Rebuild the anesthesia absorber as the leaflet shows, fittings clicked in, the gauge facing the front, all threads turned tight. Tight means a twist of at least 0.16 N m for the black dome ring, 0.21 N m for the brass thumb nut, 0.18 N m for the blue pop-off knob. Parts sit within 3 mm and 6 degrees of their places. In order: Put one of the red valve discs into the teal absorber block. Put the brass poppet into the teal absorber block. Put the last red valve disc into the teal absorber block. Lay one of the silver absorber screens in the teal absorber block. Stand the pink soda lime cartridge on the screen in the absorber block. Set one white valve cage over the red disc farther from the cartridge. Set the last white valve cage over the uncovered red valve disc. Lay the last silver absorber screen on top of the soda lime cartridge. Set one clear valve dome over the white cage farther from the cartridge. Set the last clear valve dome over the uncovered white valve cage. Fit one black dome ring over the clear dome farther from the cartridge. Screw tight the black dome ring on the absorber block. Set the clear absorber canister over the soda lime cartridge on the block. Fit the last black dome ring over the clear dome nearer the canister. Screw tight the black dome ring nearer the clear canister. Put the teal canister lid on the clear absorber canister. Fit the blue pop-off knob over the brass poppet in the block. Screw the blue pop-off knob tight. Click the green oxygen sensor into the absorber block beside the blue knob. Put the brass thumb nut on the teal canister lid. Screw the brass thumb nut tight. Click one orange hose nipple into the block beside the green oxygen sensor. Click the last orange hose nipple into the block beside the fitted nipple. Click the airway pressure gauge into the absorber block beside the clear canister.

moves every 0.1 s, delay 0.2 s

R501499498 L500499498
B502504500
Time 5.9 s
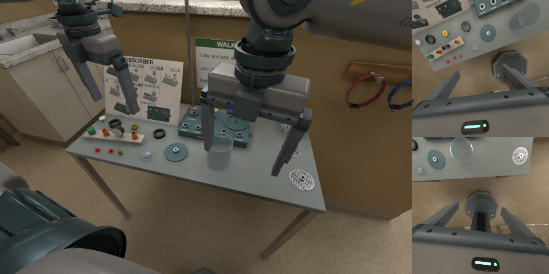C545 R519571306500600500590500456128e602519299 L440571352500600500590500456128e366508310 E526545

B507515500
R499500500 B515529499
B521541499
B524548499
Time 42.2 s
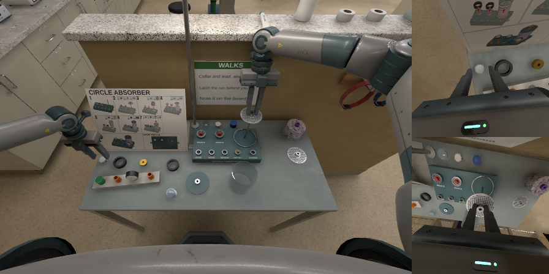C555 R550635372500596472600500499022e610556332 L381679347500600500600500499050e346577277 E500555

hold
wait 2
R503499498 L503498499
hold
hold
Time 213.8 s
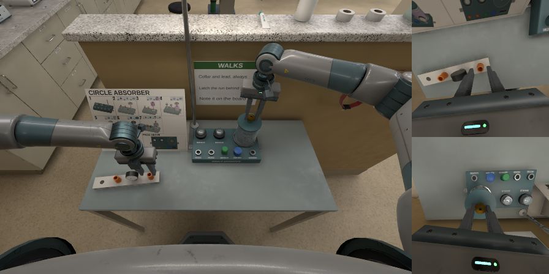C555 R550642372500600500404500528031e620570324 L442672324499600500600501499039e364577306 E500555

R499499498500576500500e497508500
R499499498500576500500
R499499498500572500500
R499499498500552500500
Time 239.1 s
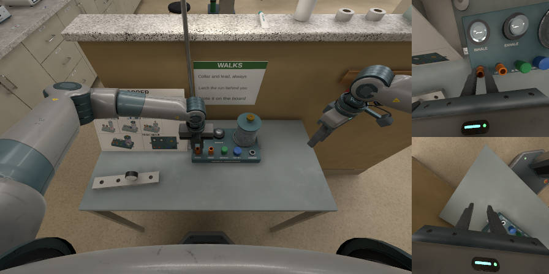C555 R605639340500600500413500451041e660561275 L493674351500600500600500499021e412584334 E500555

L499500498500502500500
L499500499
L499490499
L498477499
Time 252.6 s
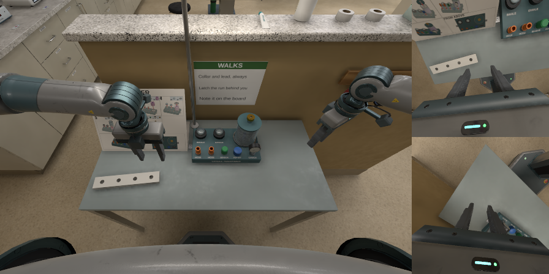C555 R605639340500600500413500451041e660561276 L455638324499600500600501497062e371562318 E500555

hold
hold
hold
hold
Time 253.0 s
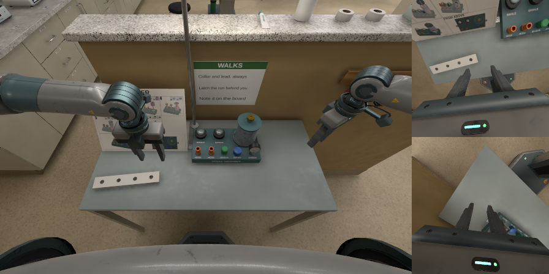C555 R605639340500600500413500451041e660561276 L455638324499600500600501497062e371562317 E500555

hold
hold
hold
hold
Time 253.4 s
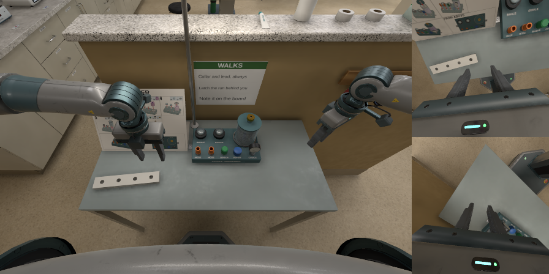C555 R605639340500600500413500451041e660561276 L455638324499600500600501497062e371562317 E500555

done
